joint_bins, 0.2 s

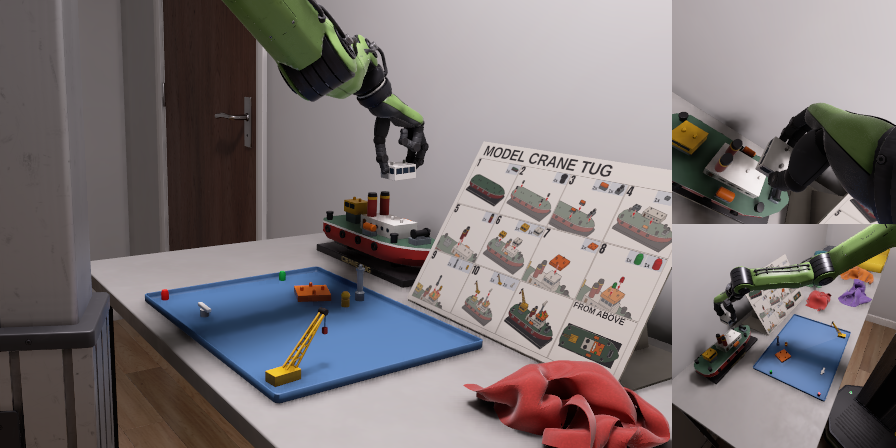R joints 29 38 61 -73 54, 538 -586 206, -3 -6 -100, 36 -93 4, 42, tips 15 17 124, 24 73 125, 7 73 125, -10 43 56. Torso joints 871. Base. Camera -801 -232 397, 96 -17 -22, -17 -99 2

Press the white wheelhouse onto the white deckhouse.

130 124 106 151 126 71 128 128 128 128 128 128 128 128 128 128 128 128 128 128 128 128
